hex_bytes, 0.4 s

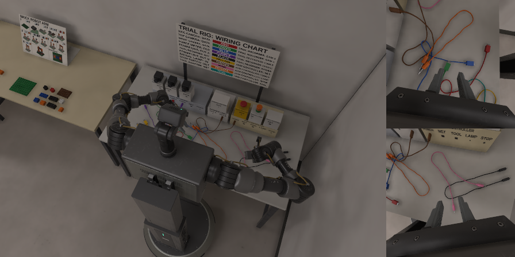R 326 1665 724, -2 93 37, 100 0 6, 36. L -72 1754 952, 43 87 -23, -46 0 -89, 33. Base. Camera 1874, -1 88 48, 100 1 0

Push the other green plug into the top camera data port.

800800800800800800ACC7C47B8A4379F8268BEB24800800803
